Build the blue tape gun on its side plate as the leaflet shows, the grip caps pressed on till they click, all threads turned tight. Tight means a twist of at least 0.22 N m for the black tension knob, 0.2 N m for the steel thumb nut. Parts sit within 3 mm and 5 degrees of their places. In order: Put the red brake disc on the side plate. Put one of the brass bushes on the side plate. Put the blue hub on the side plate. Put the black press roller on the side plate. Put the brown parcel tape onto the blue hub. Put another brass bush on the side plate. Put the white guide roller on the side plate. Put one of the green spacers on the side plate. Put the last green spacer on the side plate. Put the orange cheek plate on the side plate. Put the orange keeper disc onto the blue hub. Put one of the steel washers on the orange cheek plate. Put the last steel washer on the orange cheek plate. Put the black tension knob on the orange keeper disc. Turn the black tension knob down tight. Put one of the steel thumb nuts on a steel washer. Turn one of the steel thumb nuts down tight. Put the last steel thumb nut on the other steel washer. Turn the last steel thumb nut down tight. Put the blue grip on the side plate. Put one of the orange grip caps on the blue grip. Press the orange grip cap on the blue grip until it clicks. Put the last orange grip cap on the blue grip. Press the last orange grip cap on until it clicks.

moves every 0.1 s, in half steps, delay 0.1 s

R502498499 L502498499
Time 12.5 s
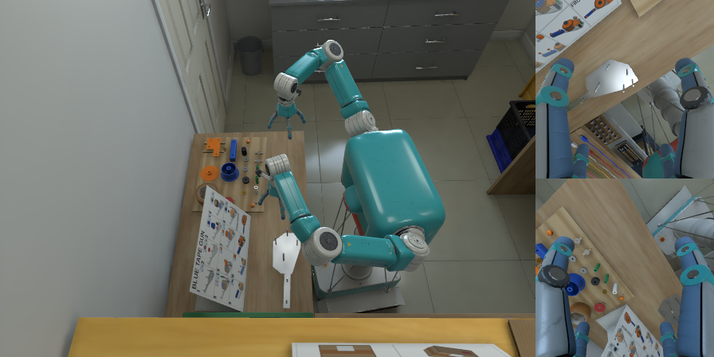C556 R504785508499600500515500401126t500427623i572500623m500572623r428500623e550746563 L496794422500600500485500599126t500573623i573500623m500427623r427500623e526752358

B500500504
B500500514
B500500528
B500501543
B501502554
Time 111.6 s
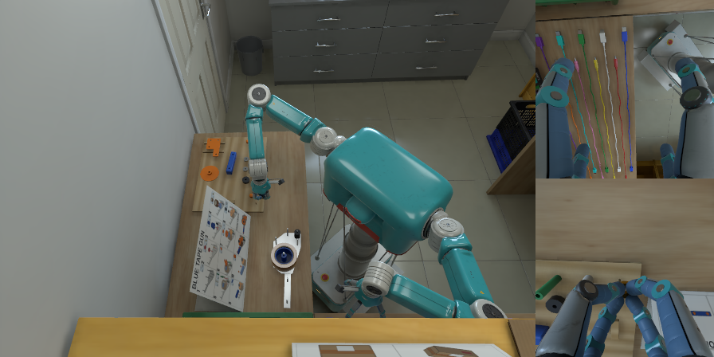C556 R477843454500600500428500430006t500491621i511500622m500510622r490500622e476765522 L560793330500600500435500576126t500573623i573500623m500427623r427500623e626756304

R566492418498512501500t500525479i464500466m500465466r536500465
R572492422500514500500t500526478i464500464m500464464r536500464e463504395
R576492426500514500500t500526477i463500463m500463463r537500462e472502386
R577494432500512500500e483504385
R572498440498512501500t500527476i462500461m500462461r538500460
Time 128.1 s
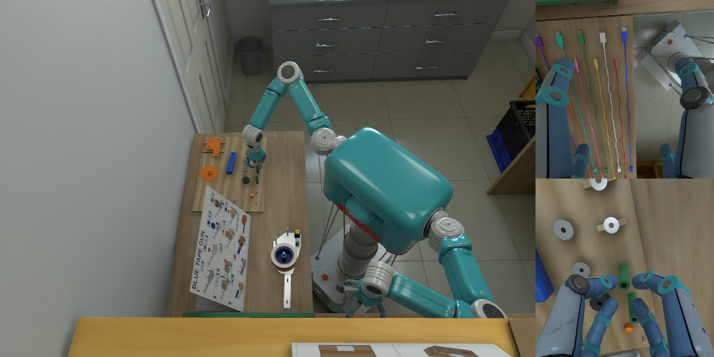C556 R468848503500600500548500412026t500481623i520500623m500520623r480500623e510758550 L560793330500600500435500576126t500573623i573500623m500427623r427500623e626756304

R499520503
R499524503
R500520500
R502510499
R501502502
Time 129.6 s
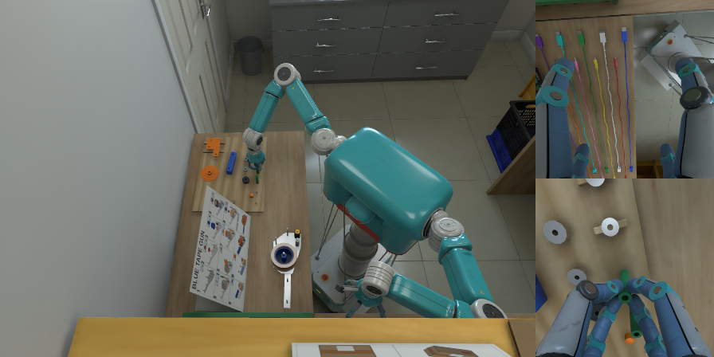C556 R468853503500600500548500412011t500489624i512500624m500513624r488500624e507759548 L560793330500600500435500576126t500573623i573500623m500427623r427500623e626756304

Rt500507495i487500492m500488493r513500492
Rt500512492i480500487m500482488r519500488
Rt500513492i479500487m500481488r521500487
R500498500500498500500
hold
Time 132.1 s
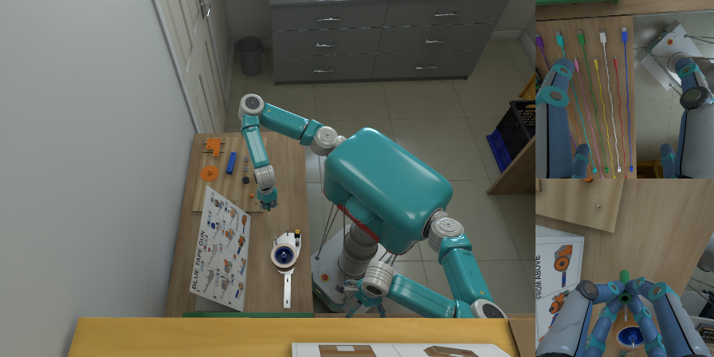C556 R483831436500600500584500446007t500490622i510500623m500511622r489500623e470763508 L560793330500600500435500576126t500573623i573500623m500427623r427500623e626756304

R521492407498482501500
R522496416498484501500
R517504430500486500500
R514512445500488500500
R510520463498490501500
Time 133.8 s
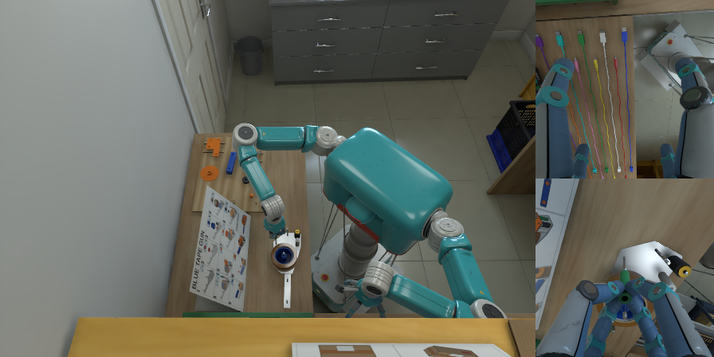C556 R489837409500600500593500464007t500490622i510500623m500511622r489500623e464768476 L560794330500600500435500576126t500573623i573500623m500427623r427500623e626756304

R501506502
R501508502i480499487r520499488
R501508502i480499487r520499487
R503508501i480499487r520499487
R503508501i480499487r520499487
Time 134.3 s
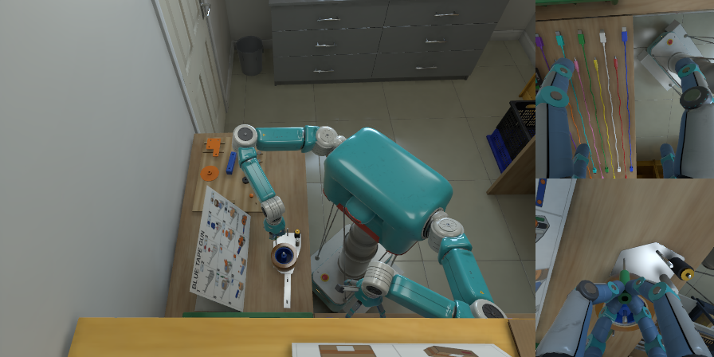C556 R489839410500600500593500464007t500490622i510500623m500511623r489500623e464770475 L560794330500600500435500576126t500573623i573500623m500427623r427500623e626756304

Ri480499487r520499488e501496497
R500500500i480499487r520499488
Ri480499487r520499488
Ri480499487r520499488
Ri480499487r520499487
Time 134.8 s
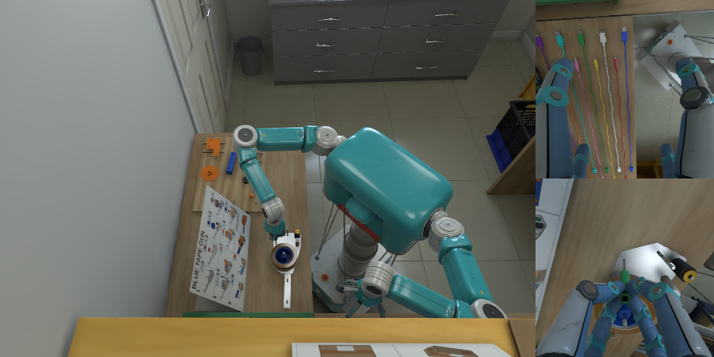C556 R489841409500600500593500464007t500490622i510500623m500511623r489500623e464770475 L560793330500600500435500576126t500573623i573500623m500427623r427500623e626756304

R501496502i480499487r520499487
Ri480499487r520499487
Ri480499487r520499488
R502496504i480498487r520498488
Ri480498487r520498488
Ri480498487r520498488
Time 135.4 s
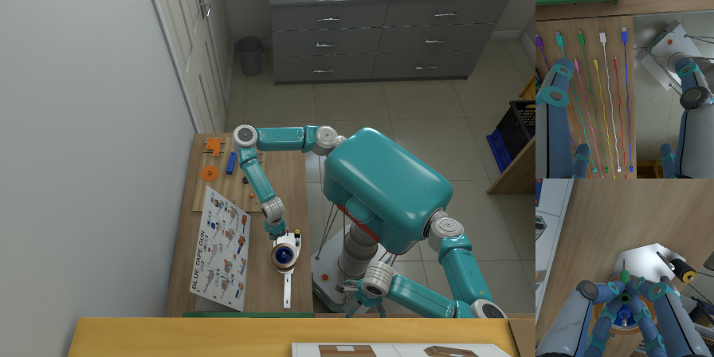C556 R489841410500600500593500464007t500490622i510500623m500511623r489500623e464770475 L560794330500600500435500576126t500573623i573500623m500427623r427500623e626756304

Ri480498487r520498488
Ri480498487r520498487
R500500500i480498487r520498487
R500516500i480498487r520498488
R503536501i480498487r520498488
R503548501i480498487r520498488
R501550502i480498487r520498488
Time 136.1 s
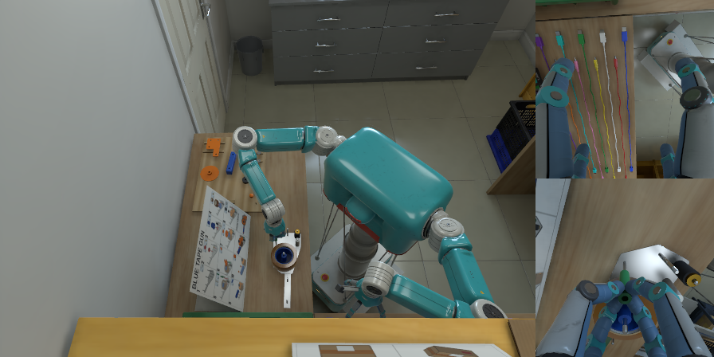C556 R489845410500600500593500464007t500490622i510500623m500511623r489500623e463772474 L560793330500600500435500576126t500573623i573500623m500427623r427500623e626756304

R501540502i480498487r520498487
R501530502i480498487r520498487
R503516501i480498487r520498488
Ri480498487r520498488
Ri480498487r520498488
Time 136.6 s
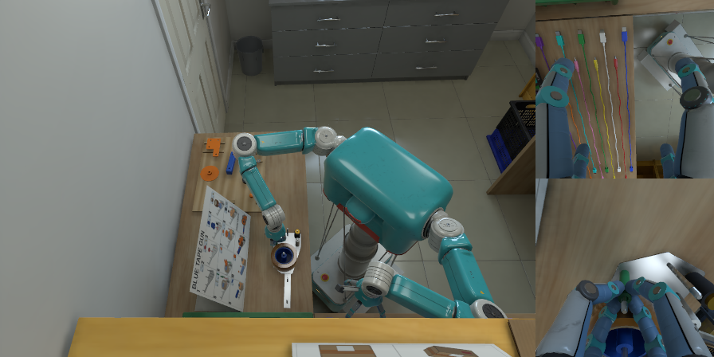C556 R489855410500600500593500464007t500490622i510500623m500511623r489500623e463778473 L560793330500600500435500576126t500573623i573500623m500427623r427500623e626756304

Ri480498487r520498488
Rt500509495i484499491m500487493r515498491
R500498500500498500500t500503499i494499498m500495498r505499498
R500494500t500499500i501500500m500501500r499500500
R501476502t500498500i502500500m500502500r498500500
R501452502t500497499i503500499m500503499r497500499
R500428504t500496499i504500499m500504499r496500499
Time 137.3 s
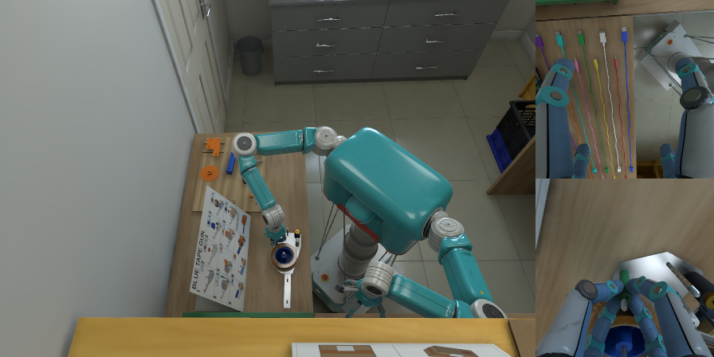C556 R489853410500600500594500465011t500488623i512500624m500513623r487500624e463777473 L560794330500600500435500576126t500573623i573500623m500427623r427500623e626756304

R498414514t500493500i508500500m500507500r493500500e505450527
R490416541i507500500m500505501e506448555
R483428570500498500500e509456586
R476452592i502500500
R472474603500496500500m500501500
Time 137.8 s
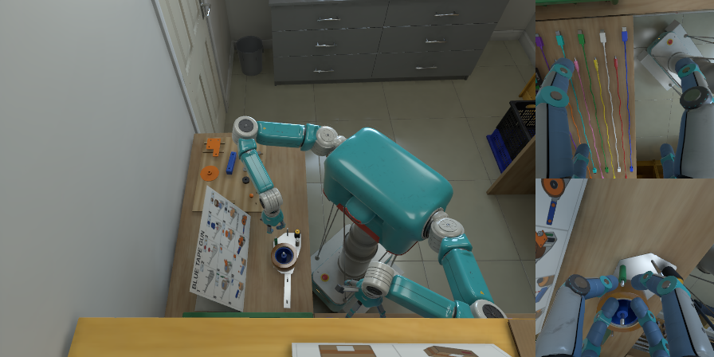C556 R487833418500600500594500465024t500481623i519500623m500519623r481500623e464765486 L560794330500600500435500576126t500573623i573500623m500427623r427500623e626756304

R473490609
R473496611502498499500
R472498610502498499500
R472498610500496500500
R473496607500496500500
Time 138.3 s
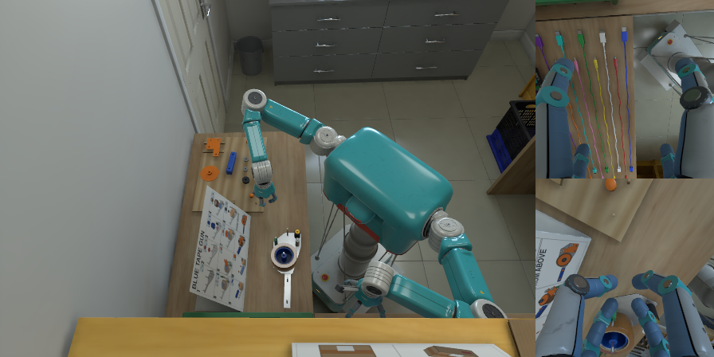C556 R479830447500600500595500467026t500481623i520500623m500520623r480500623e474763518 L560793330500600500435500576126t500573623i573500623m500427623r427500623e626756304

R473498607
R473500609500498500500
R473504607500496500500
R474520597e569500550
R478540579500498500500
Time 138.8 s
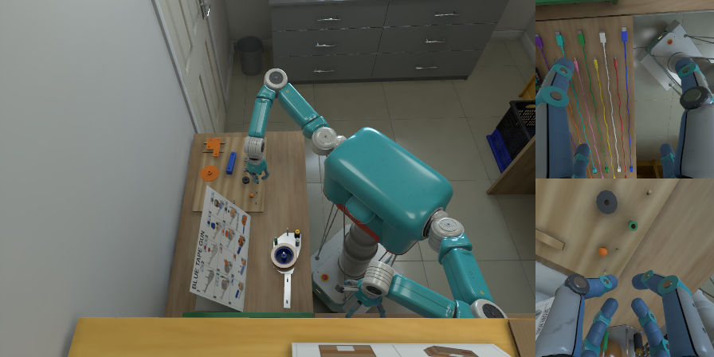C556 R471831476500600499596500470026t500481623i520500623m500520623r480500623e496759542 L560793330500600500435500576126t500573623i573500623m500427623r427500623e626756304

R486556550500498500500
R494560528
R498552510
R500540504500498500500
R501522502
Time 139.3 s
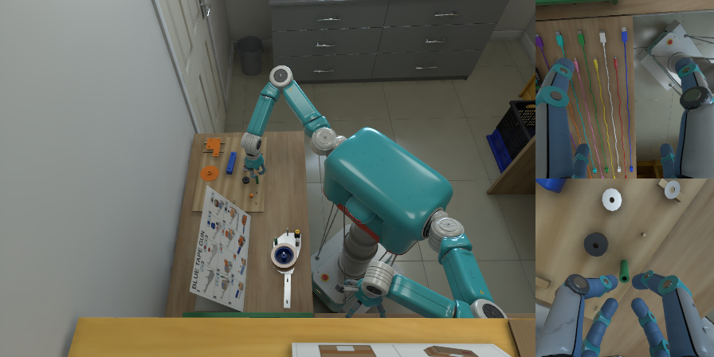C556 R468845489500600500596500472026t500481623i520500623m500520623r480500623e501760545 L560793330500600500435500576126t500573623i573500623m500427623r427500623e626756304

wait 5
R500498500
hold
hold
hold
R502510499
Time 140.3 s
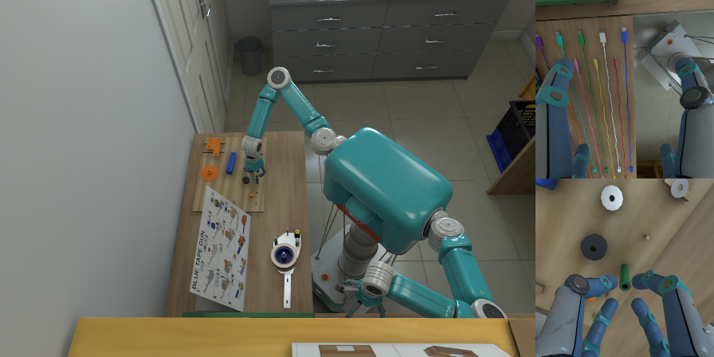C556 R467848489500600500596500472026t500481623i520500623m500520623r480500623e499760544 L560793330500600500435500576126t500573623i573500623m500427623r427500623e626756304

R502520499
R503524501
R500520500
R500510500
hold
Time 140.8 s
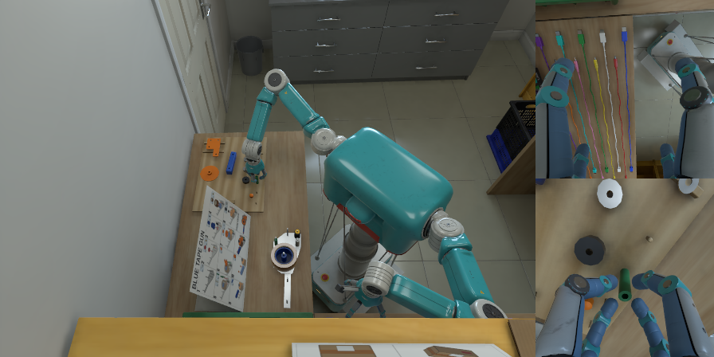C556 R467853489500600500596500472026t500481623i520500623m500520623r480500623e497761543 L560793330500600500435500576126t500573623i573500623m500427623r427500623e626756304

R503498501
hold
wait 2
Rt500504500i495500500m500495500r505500500
hold
Rt500504500i495500500m500495500r506500500
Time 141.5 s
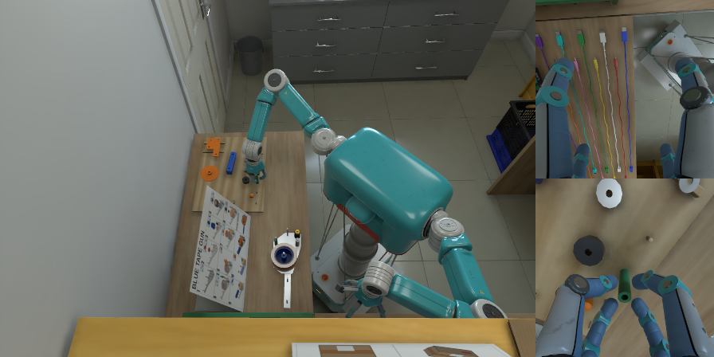C556 R468854489500600500596500472025t500481623i519500623m500519623r480500623e496761543 L560793330500600500435500576126t500573623i573500623m500427623r427500623e626756304

Rt500504501i495500500m500495500r506500500
Rt500504501i495500500m500495500r506500500
Rt500505500i495500500m500495500r506500500
Rt500506500i494500500m500495500r506500500
Rt500502499i497500499m500498499r503500499
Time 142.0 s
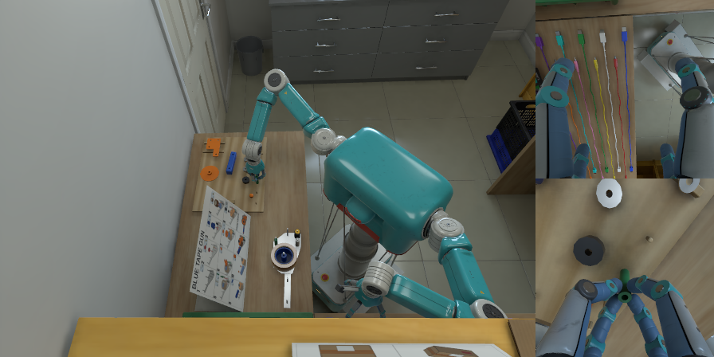C556 R468854489500600500596500472011t500487624i513500624m500512624r488500624e496761543 L560793330500600500435500576126t500573623i573500623m500427623r427500623e626756304

Rt500506496i490500494m500490494r511500493
Rt500511492i483500489m500483489r518500488
Rt500514491i479500486m500480487r521500486
Ri480500487m500482488
Rt500513493i481500488m500482489
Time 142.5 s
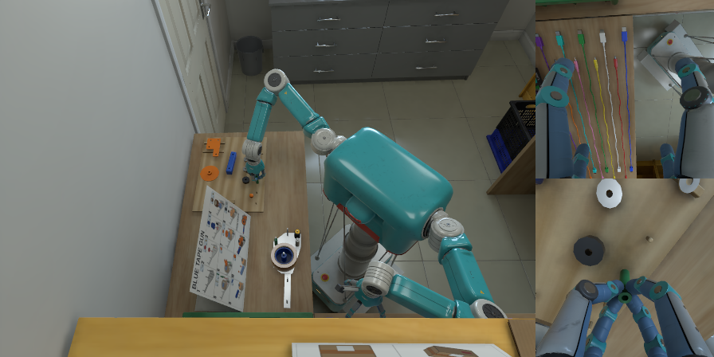C556 R468854489500600500596500472008t500489623i511500623m500510623r490500623e496761543 L560793330500600500435500576126t500573623i573500623m500427623r427500623e626756304

hold
hold
hold
R500486500
R500466500
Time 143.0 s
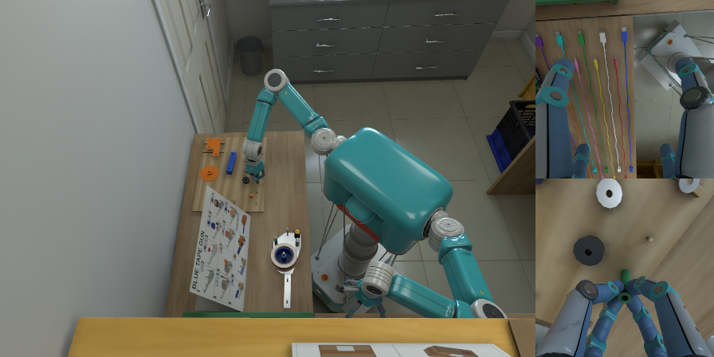C556 R468853489500600500596500472007t500489623i511500623m500510622r490500623e496761543 L560793330500600500435500576126t500573623i573500623m500427623r427500623e626756304

R503448494500496500500
R508436480500490500500
R513440455500482500500
R520456426500474500500
R526472407500470500500
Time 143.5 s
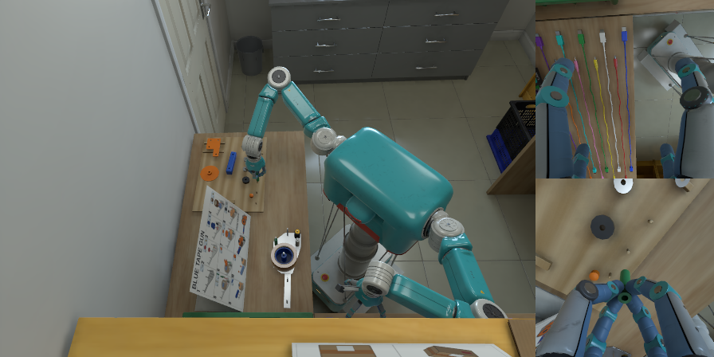C556 R470840481500600500598500482007t500489623i511500623m500510622r490500623e499760544 L560793330500600500435500576126t500573623i573500623m500427623r427500623e626756304

R528480402500470500500
R531482400500470500500
R534482401500472500500
R540484404500472500500e434504413
R547484408500470500500e442498406
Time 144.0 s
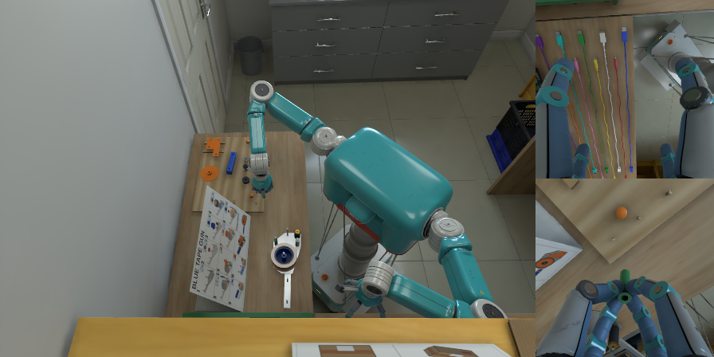C556 R478835455500600500600500510007t500489623i511500623m500510622r490500623e480763527 L560793330500600500435500576126t500573623i573500623m500427623r427500623e626756304

R553482411500470500500
R556482414500470500500
R558486417497472499500
R557488427499474498500
R551494437500476500500e486496408
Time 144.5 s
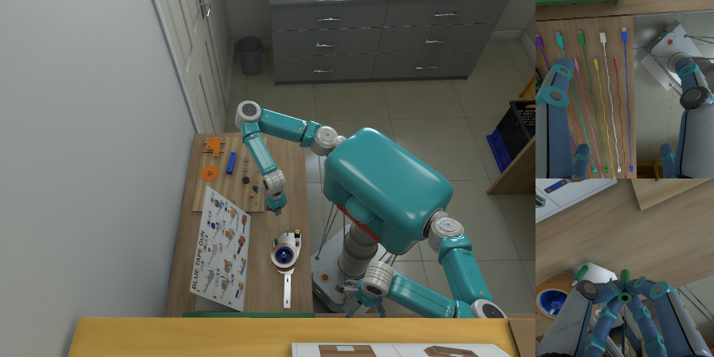C556 R493831431500600500593500537007t500489623i511500623m500510622r490500623e467763500 L560794330500600500435500576126t500573623i573500623m500427623r427500623e626756304

R544502445498480501500
R532512458498484501500
R521522475500488500500
R511520490499492498500
R504508498
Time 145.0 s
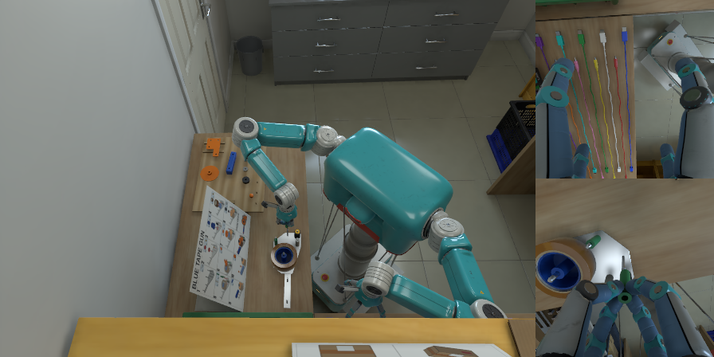C556 R502835419500600500586500551007t500489623i511500623m500510622r490500623e465765480 L560794330500600500435500576126t500573623i573500623m500427623r427500623e626756304

hold
R501498502
hold
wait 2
R502502499
R502506499
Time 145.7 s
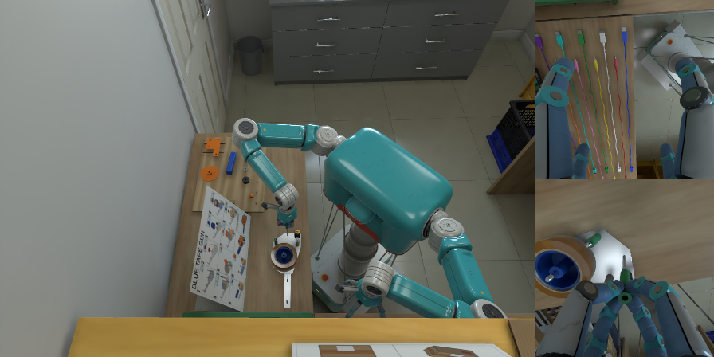C556 R502835419500600500586500552007t500489623i511500623m500510622r490500623e464766479 L560793330500600500435500576126t500573623i573500623m500427623r427500623e626756304

R502508499
R500506500
R501504502
R501504502
R503506501
